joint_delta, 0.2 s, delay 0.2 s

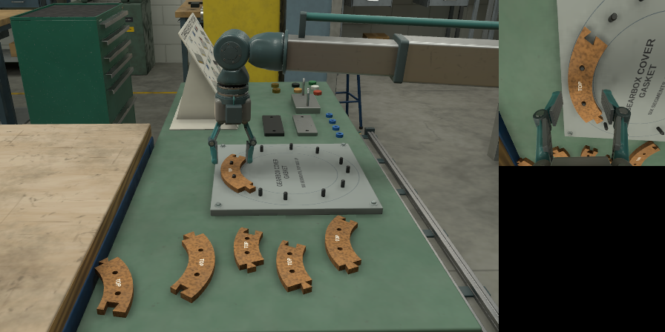R joints 6 92 193 186 0 -91 79, 890 -91 59, 3 0 -100, -100 -8 -3, 60. Torso joints 616. Base. Camera 870 862 473, -2 -91 -42, -100 2 0

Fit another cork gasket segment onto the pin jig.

R450521438438498633595500 B500500500
